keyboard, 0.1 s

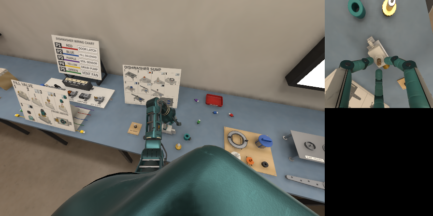R 29 762 415, 0 100 0, -97 0 -24, 30, tips 0 -24 152, 21 12 152, -20 11 152. Base. Head -49 54. Camera 1678, 0 81 58, 100 0 0

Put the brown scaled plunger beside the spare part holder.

> f4 w1 x15 thumb 0 -9 5 index 12 7 8 middle -13 7 9
